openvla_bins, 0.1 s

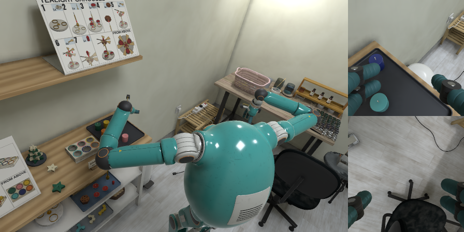R 470 36 1439, -13 68 72, 20 -70 69, 84, tips 0 -51 145, 12 50 146, -12 50 146. L -279 -30 1350, -13 5 99, 98 15 12, 62, tips 0 40 145, 12 -39 146, -12 -39 147. Base. Camera 1807, 17 -78 -60

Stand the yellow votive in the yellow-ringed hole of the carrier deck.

128 128 128 128 128 128 168 128 128 128 128 128 128 128 128 128 111 128 133 116 129 132 126 128 128 128 128 128 128 128 128 128 128 128 128
